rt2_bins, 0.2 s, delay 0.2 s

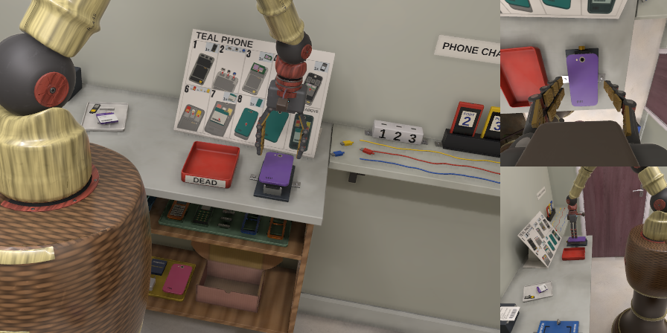R 567 -348 95, 1 0 -100, 3 -100 0, 87. Base. Camera -696 -459 831, 84 12 -53, 20 -98 9

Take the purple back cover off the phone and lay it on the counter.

0 124 128 117 128 128 128 86 128 128 128
